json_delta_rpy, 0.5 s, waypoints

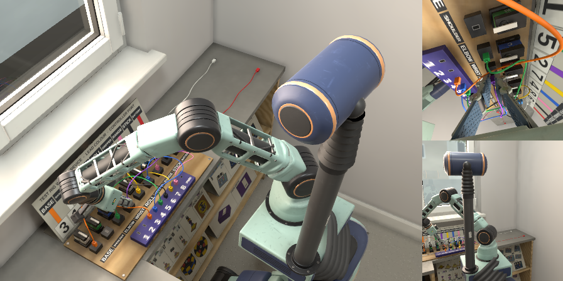R 445 262 69, 7 -51 -86, 99 13 0, 11. Base. Camera -216 727 1187, 40 -54 -74, -81 -59 0

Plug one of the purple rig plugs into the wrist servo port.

{"arm": {"position": {"x": 0.4, "y": 1.2, "z": -13.8}, "rotation": {"roll": -0.1, "pitch": -0.5, "yaw": 0.1}, "grip": 0.00}, "base": {"forward": 0.0, "left": -0.1, "turn_left": 0.0}}
